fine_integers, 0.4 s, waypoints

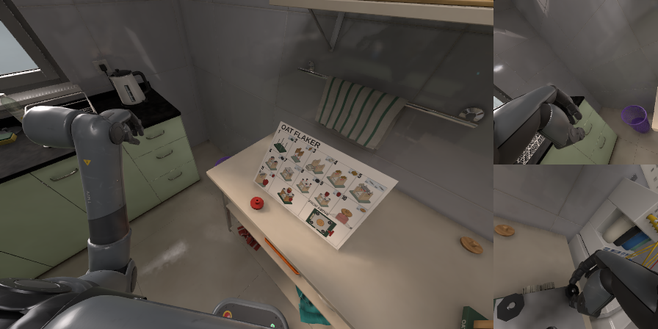R 159 -679 157, 0 -1 -100, 19 -98 1, 8, tips 10 28 123, 25 59 124, 6 45 64, -14 42 57. L 500 420 317, 32 10 -94, -91 -24 -34, 14, tips 16 -31 123, 25 -62 124, 6 -62 124, -13 -40 66. Base. Camera 129 13 649, 68 11 -73, 16 -99 0
15936,-67854,15740,31158,2941,59,805,965,2763,12256,2463,5938,12409,560,4499,6382,-1352,4248,5684,49982,42039,31726,-22530,17358,-2870,1412,1617,-3141,12344,2488,-6209,12433,560,-6197,12391,-1309,-3997,6624,0,0,0

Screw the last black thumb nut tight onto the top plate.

15915,-67851,15744,31185,2666,28,753,945,2665,12253,2465,6061,12422,560,4501,6372,-1341,4252,5675,49998,42043,31708,-22526,17357,-2861,1431,1626,-3065,12347,2522,-6211,12433,560,-6152,12391,-1317,-3995,6596,2,0,0
